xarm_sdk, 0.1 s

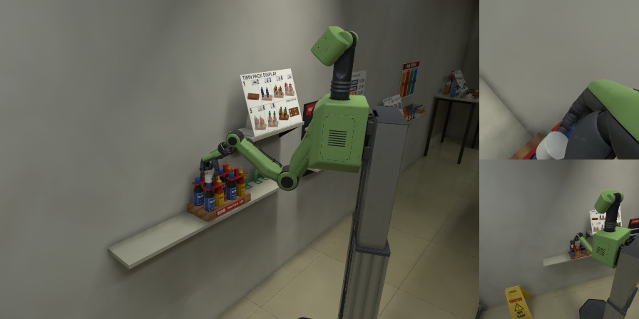R 574 -160 205, 6 7 -100, 99 -12 5, 17, tips 15 24 124, 15 67 125, 7 45 63, -11 43 56. Base. Camera 81 1209 844, 23 -91 -36, -97 -25 2
arm.set_servo_cartesian([573.9, -160.1, 205.0, 176.9, -4.2, 83.4])
arm.set_gripper_position(152)
arm.move_thumb(15.5, 23.8, 124.1)
arm.move_index(15.5, 66.8, 125.2)
arm.move_middle(6.5, 45.2, 63.1)
arm.move_ring(-10.7, 42.7, 55.9)
base.move(0.0, 0.0, 0.0)

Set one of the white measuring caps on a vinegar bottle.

arm.set_servo_cartesian([573.2, -161.5, 191.2, 177.1, -4.2, 83.2])
arm.set_gripper_position(17)
arm.move_thumb(17.5, 36.8, 121.1)
arm.move_index(17.2, 54.1, 121.6)
arm.move_middle(6.6, 44.4, 63.6)
arm.move_ring(-10.7, 42.8, 55.9)
base.move(-0.2, 0.0, 0.0)
